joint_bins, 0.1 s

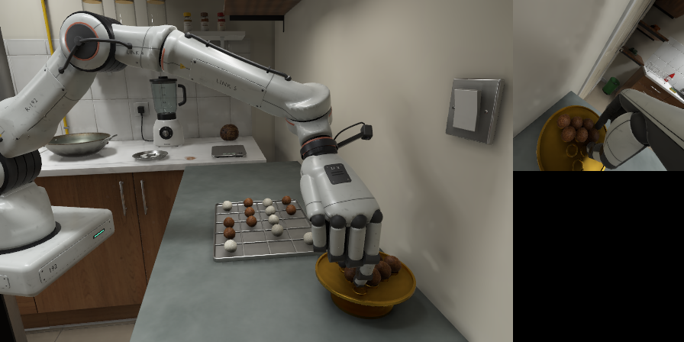R joints -3 42 71 -60 68 74, 804 -81 79, 6 2 -100, 36 -93 1, 18, tips 21 39 177, 21 94 178, 9 62 96, -14 58 84, -31 58 76. Torso joints 533. Base. Camera 727 -586 397, -16 94 -29, 99 16 -2

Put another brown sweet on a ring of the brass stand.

127 123 132 128 129 127 40 128 128 128 128 128 128 128 128 128 128 127 130 128 128 128 128 128 128 128
